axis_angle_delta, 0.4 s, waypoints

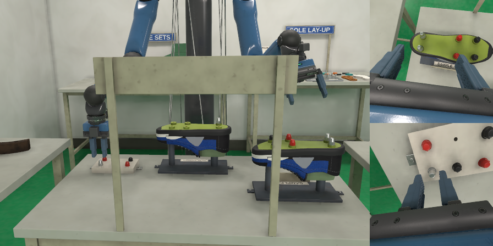R 577 -325 850, 0 0 -100, -3 100 0, 30. L 640 408 1085, 61 21 -77, 6 -97 -21, 94. Base. Camera 1803 151 1304, -96 -12 -26, -12 99 -2

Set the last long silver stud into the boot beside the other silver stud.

right position: 0.0 0.0 -3.1; rotation: -0.06 -0.05 1.00 0.2
left position: 0.0 0.0 0.0
base: 0.0 0.0 0.0
